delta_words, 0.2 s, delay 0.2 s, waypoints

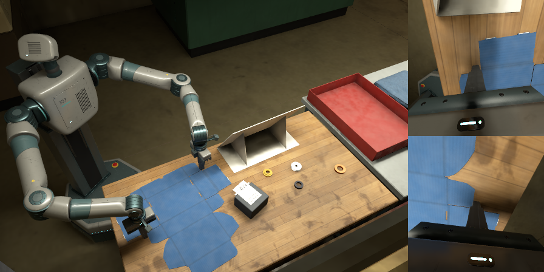R -299 1335 618, 0 100 0, -85 0 -53, 0. L -47 1335 991, 1 100 0, 53 0 -85, 0. Base. Camera 1348, -2 74 67, 100 3 0

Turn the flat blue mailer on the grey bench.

R near 30 ccw 9 L left 59 away 4 ccw 8 B500500500
